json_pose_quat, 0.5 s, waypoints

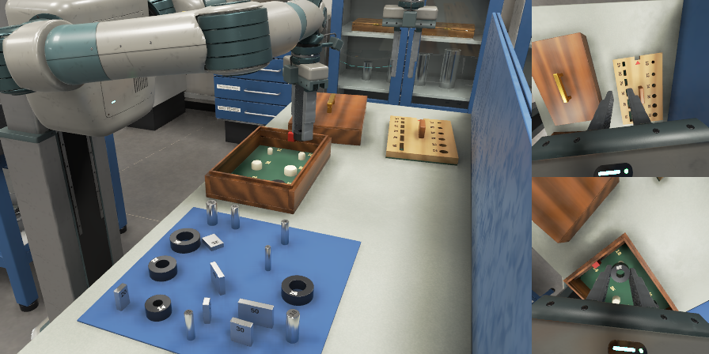R 517 110 79, 0 0 -100, 69 -72 0, 39. L 706 402 166, 0 0 -100, 100 8 0, 32. Base. Camera 788 -891 484, -30 84 -45, 94 34 0
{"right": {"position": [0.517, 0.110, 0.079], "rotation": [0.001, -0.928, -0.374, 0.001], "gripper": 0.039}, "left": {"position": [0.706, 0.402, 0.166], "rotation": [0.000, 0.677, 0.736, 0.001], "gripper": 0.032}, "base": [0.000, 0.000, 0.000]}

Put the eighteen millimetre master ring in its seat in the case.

{"right": {"position": [0.519, 0.110, 0.045], "rotation": [0.000, -0.927, -0.375, 0.000], "gripper": 0.028}, "left": {"position": [0.706, 0.403, 0.166], "rotation": [0.000, 0.680, 0.733, 0.001]}}
